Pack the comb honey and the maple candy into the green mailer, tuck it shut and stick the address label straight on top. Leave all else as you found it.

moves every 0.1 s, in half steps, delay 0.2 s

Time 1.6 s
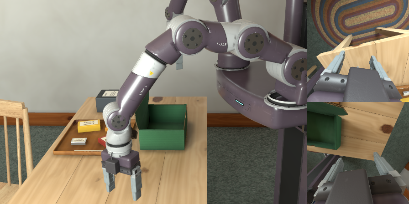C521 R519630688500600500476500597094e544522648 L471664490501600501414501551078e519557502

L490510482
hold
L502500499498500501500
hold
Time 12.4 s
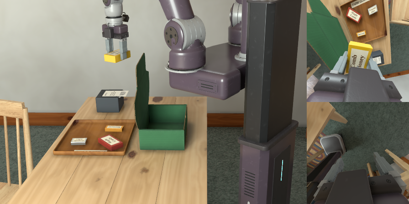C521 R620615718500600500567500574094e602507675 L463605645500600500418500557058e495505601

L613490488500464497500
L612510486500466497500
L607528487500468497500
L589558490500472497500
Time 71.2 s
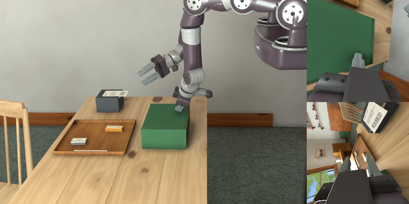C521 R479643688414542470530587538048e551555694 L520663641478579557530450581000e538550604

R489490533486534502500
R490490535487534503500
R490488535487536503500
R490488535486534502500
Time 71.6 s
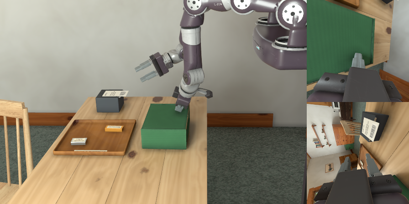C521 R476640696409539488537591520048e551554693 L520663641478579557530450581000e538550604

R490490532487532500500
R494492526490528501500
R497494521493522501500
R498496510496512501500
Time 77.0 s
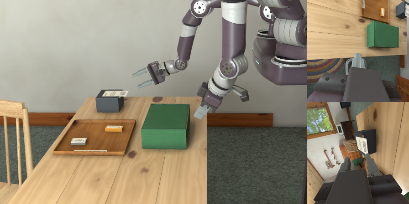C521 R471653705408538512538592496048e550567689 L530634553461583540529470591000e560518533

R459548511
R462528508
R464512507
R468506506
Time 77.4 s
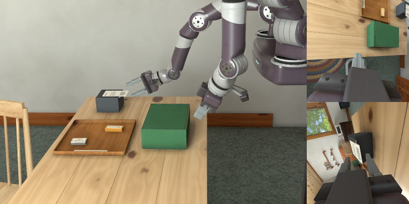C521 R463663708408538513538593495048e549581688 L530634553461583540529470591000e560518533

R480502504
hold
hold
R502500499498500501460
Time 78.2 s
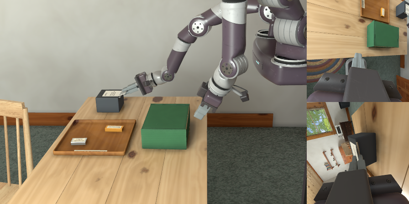C521 R457664708408538512537593495000e548587687 L530634553461583540529470591000e560518533

hold
hold
hold
hold
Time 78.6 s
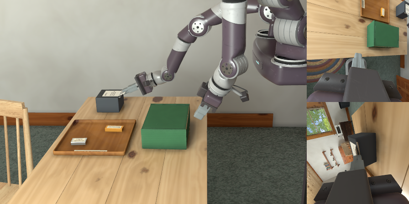C521 R457664708408538512538593495000e548587687 L530634553461583540529470591000e560518533

hold
R501502504
hold
R501502504
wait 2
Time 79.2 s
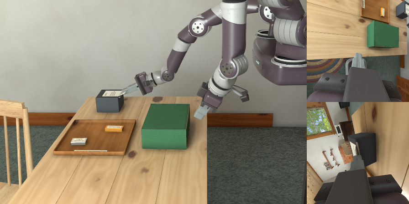C521 R457664708408538512538593495000e548587688 L530634553461583540529470591000e560518533

R511480501501502507500
R524456498502502511500
R542436491502500514500
R553424479503500516500
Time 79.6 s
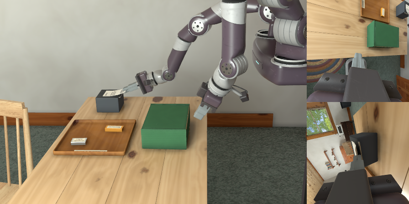C521 R458662708407535513535594495000e548586688 L530634553461583540529470591000e560518533

R560440454502500511500
R562466428501500507500
R562484415
R561492411
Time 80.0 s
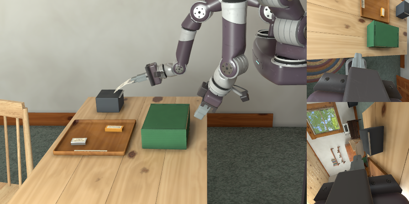C521 R470648702405527513527596496000e549571687 L530634553461583540529470591000e560518533

R561496408
R562498410
R562498410
R562498410
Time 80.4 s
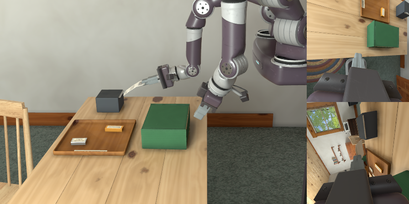C521 R483647683404526513526596496000e550565675 L530634553461583540529470591000e560518533

R561496411
R561496411
R562498410
R562498410
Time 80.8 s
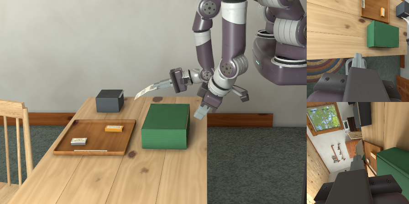C521 R496646664404526513526596496000e552563659 L530634553461583540529470591000e560518533

R559500412501500502500
R552504413
R536514422
R519524436500500500500
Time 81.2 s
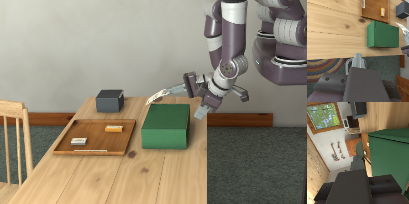C521 R508645645404526513526597496000e558563638 L530634553461583540529470591000e560518533

R507532447500500497500
R501534455499500496500
R508536472498500489500
R514536488497500481500
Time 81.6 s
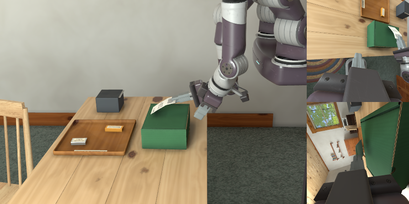C521 R512650631405527514526596496000e566567623 L530634553461583540529470591000e560518533

R516536497496500477500
R513530500496500480500
R508518501
R504508502499498496500
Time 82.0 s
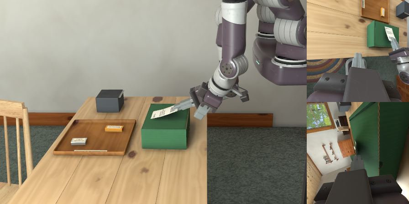C521 R514658628409539514539592495000e567568620 L530634553461583540529470591000e560518533

hold
hold
R501500502500500500514
hold
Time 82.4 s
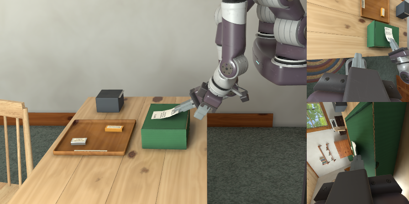C521 R515659628410542512542591494000e567567620 L530634553461583540529470591000e560518533

hold
hold
R506500500
R523496499
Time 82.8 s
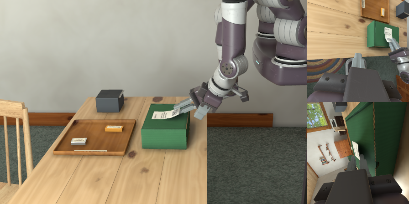C521 R515659628410542513542591494014e567567620 L530634553461583540529470591000e560518533

R543490495
R553488494
R546486495
R521484500499500493500
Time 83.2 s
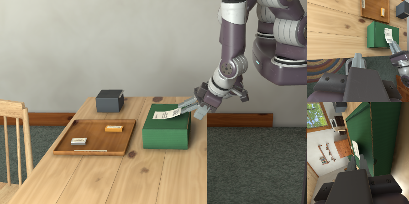C521 R521657628410543512542590494014e570566618 L530634553461583540529470591000e560518533

R491480502497500484500
R462482508495502478500
R441488511495502475500
R427500513497500479500
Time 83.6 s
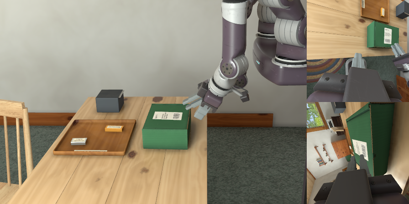C521 R523653627414549512549587493014e572559617 L530634553461583540529470591000e560518533

R417510513499500483500
R412516514497500484500
R415520515497500487500
R437526512497500490500
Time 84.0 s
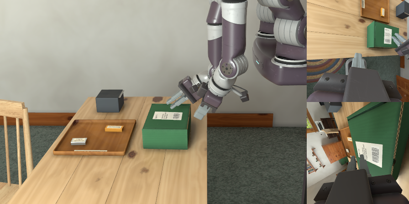C521 R506654630422562511561579491014e562551627 L530634553461583540529470591000e560518533

R462532508498500494500
R485532505
R498526501
R503514500500500500500
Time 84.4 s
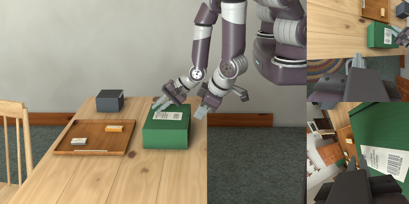C521 R494659632426567510566574490014e555554633 L530634553461583540529470591000e560518533

R503506500
hold
hold
R503508500
hold
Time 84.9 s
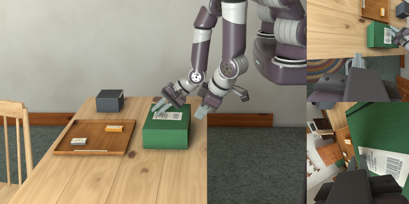C521 R493661631426567511566574490013e554557633 L530634553461583540529470591000e560518533

hold
R503498500
R508488501
R539488496
R566496491
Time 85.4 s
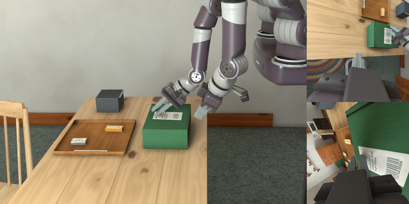C521 R494661631427567511566574490014e554557633 L530634553461583540529470591000e560518533

R553512494
R521524497
R504520502
R500510503
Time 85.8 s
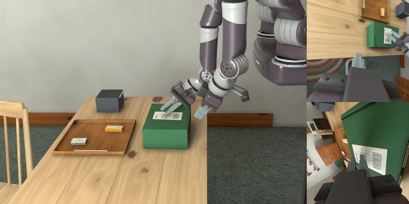C521 R503661630426567510566574490014e558555630 L530634552460583540529470591000e560518533

hold
R501508502
R501498502
R507486502
R537486497
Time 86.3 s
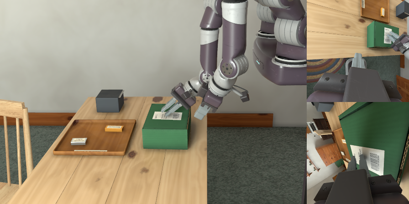C521 R503662630426567511566575490013e558556630 L530634553461583540529470591000e559518533

R566496491
R552512493
R520522499
R503520503
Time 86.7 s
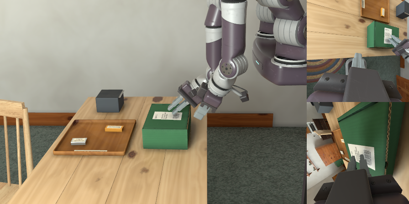C521 R512660629427567510566574490014e561553628 L530634553461583540529470591000e560518533

hold
R500508503
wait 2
R500482503 L501502502500500500540
R502454506500500500540 L501502502500500500540
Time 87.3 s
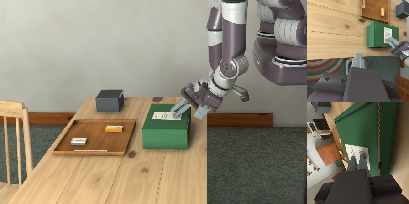C521 R513662629426567511566574490013e562556626 L530634553461583540529470591000e560518533

R511434525498500501540e507426520 L503500503500500500540e504496502
R526430549500500500540 L504500502500500500540
R534442571500500500527
R539456585
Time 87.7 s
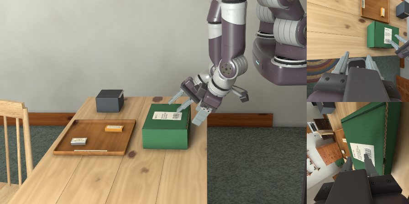C521 R513654631426567510566574490052e563547628 L530634553461583540529469591055e560518533

R540462592
R542464593
R544464591
R541466588
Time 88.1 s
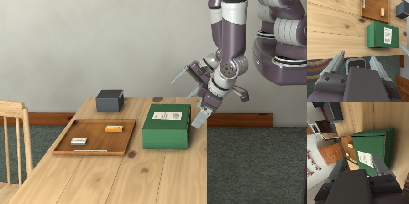C521 R520643647426567510566574490079e564536642 L530634553461583540529469591080e560518533

R535472575
R527480556
R516490531
L501502502
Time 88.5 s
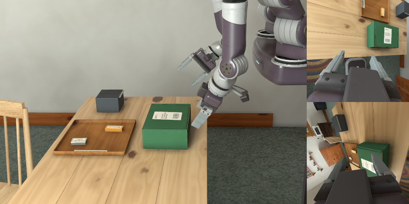C521 R528635665426567510566574490079e567529659 L530634553461583540529469591080e560518533

R501502502500500500500
R501502502
hold
hold
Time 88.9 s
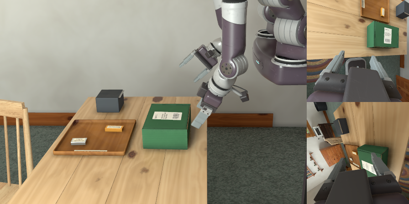C521 R530634669426567510566574491079e568527663 L530634553461583540529470591080e560518533

hold
hold
hold
hold
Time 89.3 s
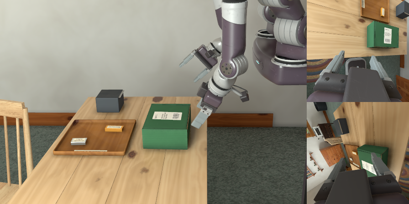C521 R530634669426567510566574490079e568527663 L530634553461583540529470591080e560518533

hold
hold
hold
hold
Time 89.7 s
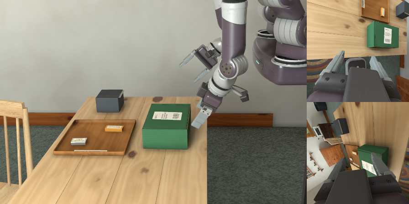C521 R530634669426567510566574490079e568527663 L530634553461583540529470591080e560518533

done
